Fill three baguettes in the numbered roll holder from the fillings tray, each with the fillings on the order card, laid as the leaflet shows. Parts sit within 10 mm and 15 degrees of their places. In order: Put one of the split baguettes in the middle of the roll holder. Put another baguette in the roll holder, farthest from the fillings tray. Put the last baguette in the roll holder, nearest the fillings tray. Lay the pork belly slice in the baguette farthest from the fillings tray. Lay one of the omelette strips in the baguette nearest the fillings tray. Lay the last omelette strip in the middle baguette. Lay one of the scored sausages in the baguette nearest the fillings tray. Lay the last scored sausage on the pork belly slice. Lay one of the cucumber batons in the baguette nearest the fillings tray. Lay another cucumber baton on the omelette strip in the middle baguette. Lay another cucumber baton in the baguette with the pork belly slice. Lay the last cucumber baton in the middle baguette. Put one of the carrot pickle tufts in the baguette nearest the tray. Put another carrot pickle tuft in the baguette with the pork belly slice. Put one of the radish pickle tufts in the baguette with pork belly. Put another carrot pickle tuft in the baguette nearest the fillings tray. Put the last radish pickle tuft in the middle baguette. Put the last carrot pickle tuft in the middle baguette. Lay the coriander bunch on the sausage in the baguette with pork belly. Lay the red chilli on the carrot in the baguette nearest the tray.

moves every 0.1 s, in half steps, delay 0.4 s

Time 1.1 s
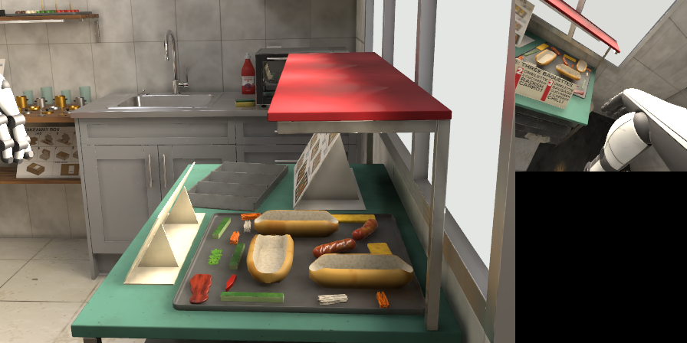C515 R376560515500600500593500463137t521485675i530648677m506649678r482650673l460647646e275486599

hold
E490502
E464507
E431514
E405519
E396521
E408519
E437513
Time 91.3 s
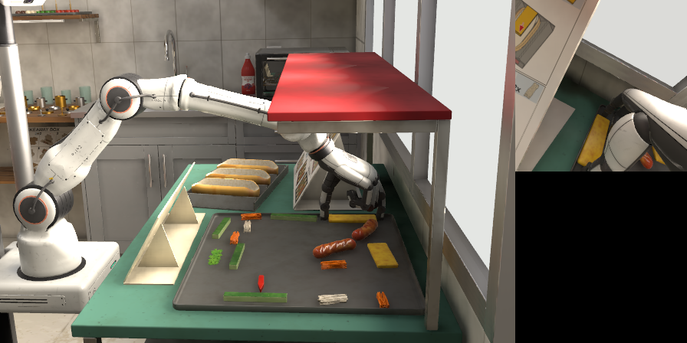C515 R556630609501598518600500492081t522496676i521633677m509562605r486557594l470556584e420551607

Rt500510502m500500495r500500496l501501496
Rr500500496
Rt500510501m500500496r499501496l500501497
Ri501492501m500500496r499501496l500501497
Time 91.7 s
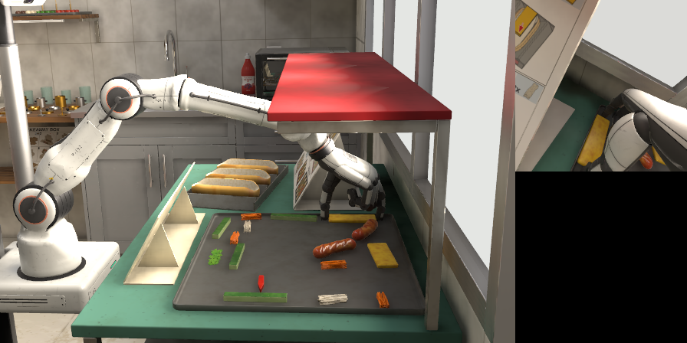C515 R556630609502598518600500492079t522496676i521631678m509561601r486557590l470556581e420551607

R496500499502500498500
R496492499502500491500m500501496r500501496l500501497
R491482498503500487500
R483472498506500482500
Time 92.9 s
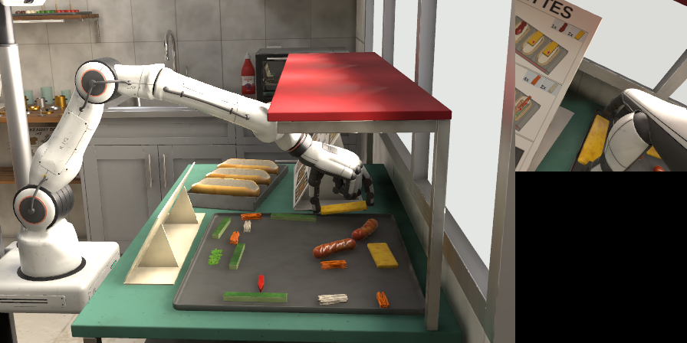C515 R548621609518596521598485489079t522498676i522630678m509564589r486560580l469560573e404541608

R403480550498506511500
R405484554498506511500
R409484559498504511500
R412486565499504513500
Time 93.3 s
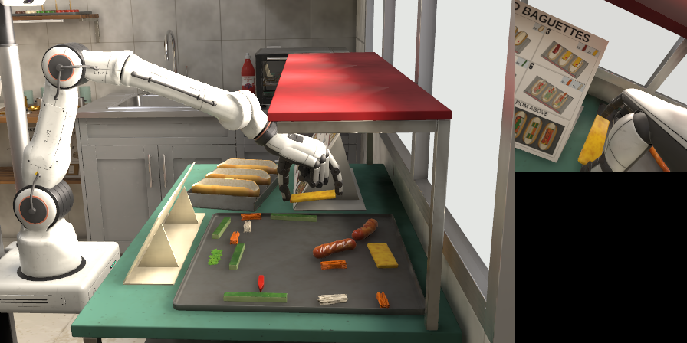C515 R526615618518596520597485482079t522498676i522630678m509564589r486561580l469560572e379531613

R415488570499504513500
R420490573498504511500
R422494575498502511500
R423500577498502511500
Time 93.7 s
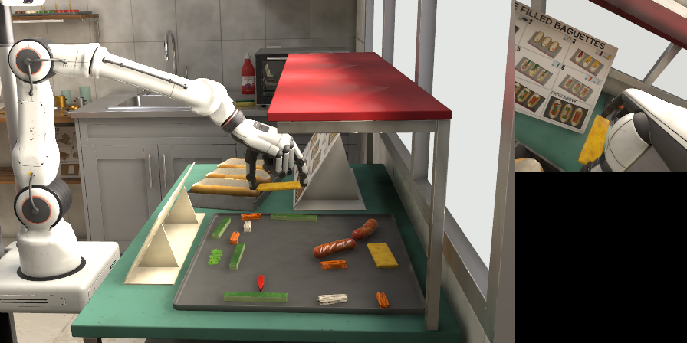C515 R505612631514597519597490478079t522498676i522630678m509564589r486561580l469560572e361529614

R428506571500502508500
R440512562501502506500
R453514547501502506500
R469512534499500506500
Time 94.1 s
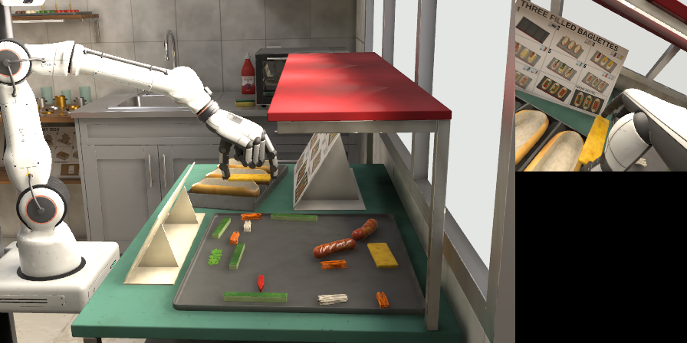C515 R489611645510598517597495475079t522498676i522630678m509564589r486561580l469560572e352530611

R484506518
hold
R498498500502500502500
R500498498
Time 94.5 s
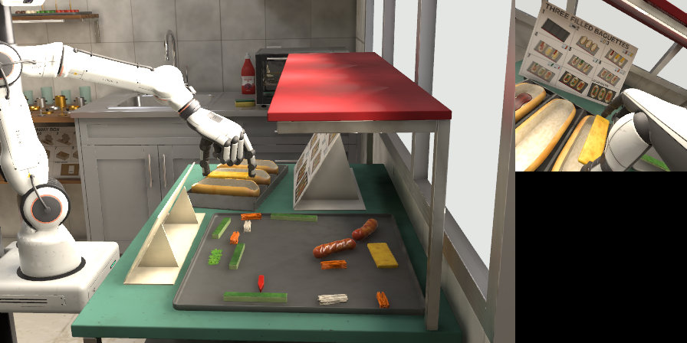C515 R475614658507598516596498473079t522498676i522630678m509564589r486561580l469560572e347531607

hold
R500504500500500502500
R500516500
R500524500
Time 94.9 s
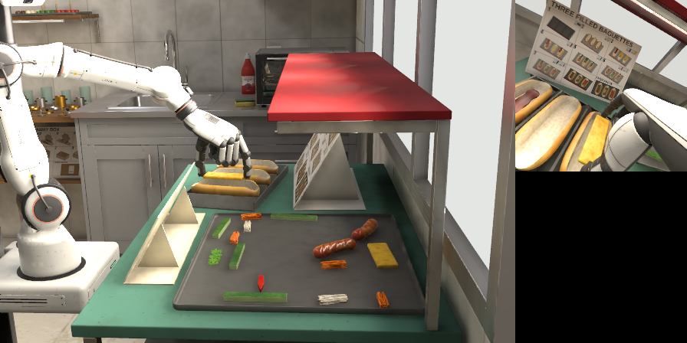C515 R473615661505598517596500473079t522498676i522630678m509564589r486561580l469560572e347531606

R500524498
R500518498t501504501i500496500
Rt499500500i500499500
Rt500499500i500501500
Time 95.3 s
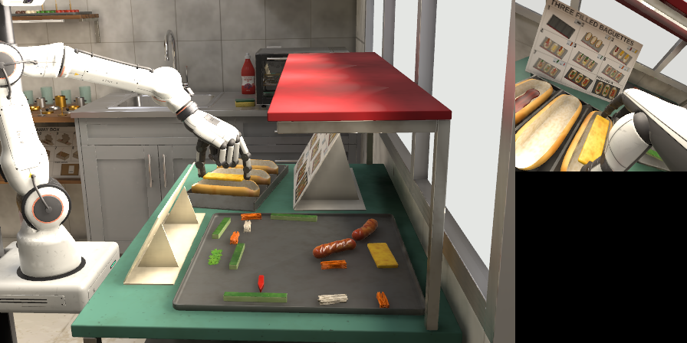C515 R473617661504598517596500473079t522498676i522630678m509564589r486561580l469560572e349530607

Rt500499500i500502500
Rt500498500i500502500
Rt500498500i500502500
Rt500496500i500507500m500498507r500497504l501497504
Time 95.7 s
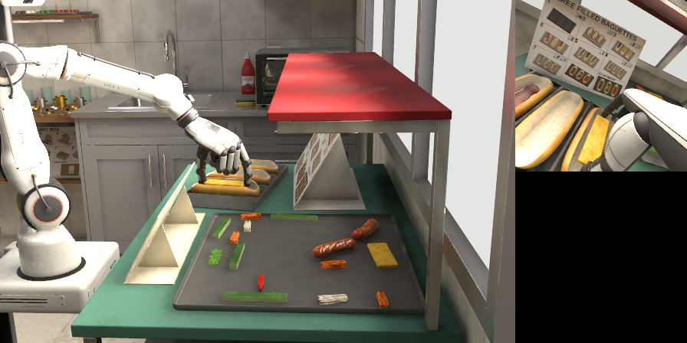C515 R473620661504598517596501473080t522497677i522631678m509564589r486561580l469560572e349530607

Rt500498500m500497511r501495506l500498504
Rm500498511r500499507l501497508
Rm500500508r500499504l501499504
Rm500500505r500500503
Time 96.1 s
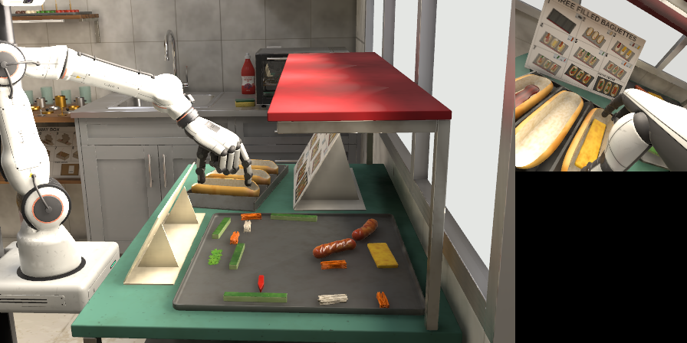C515 R473620661504598517596500473083t521494676i522633678m509564589r486561580l469560572e349530607

Rm500500504r500500503l500500502
Rr500500503
Rr500500503l500500502
Rr500500503l501500502
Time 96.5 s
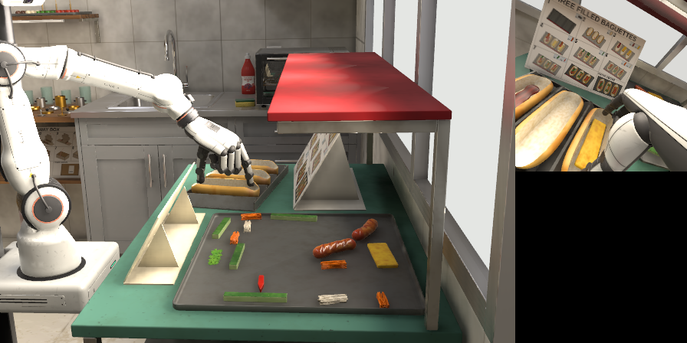C515 R473620661504598517596500473087t521492676i522640678m509562602r486558587l469556580e349530607

Rr500500503l501500502
Rl501500502
R500500500
hold
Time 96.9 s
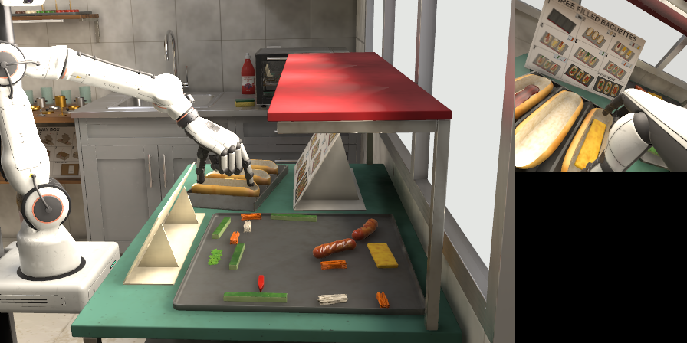C515 R473620661504598517596500473087t521492676i522640678m509562605r486557591l469556582e349530607

hold
hold
R501486494502502498500
R504474489503504495500t500498500i500503500
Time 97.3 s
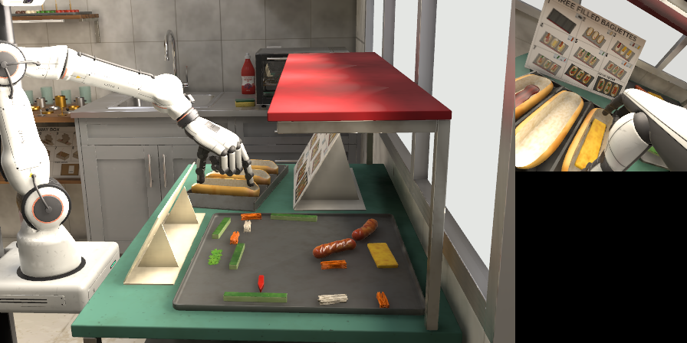C515 R473620661504598517596500473087t521492676i522640678m509562605r486557593l470556584e349530607

R512470479505508495500t500496500i500504500
R521472465507512496500
R535478447507518496500
R546484432507522496500
R555492424507524496500
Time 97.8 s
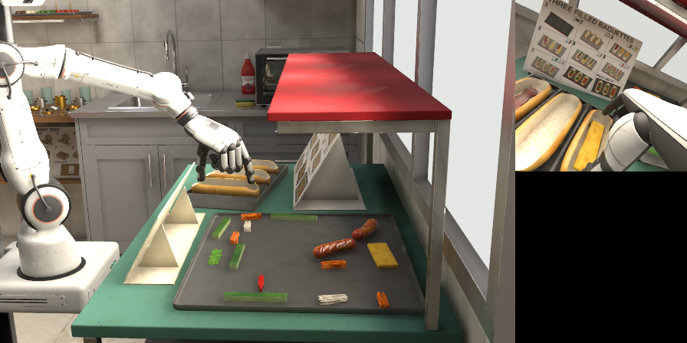C515 R474618660506598518596499471088t521492676i522641678m509562605r486557593l470556584e348531607

R560498419507526494500
R561504417507526492500
R560502419507526492500
R560504419505526493500
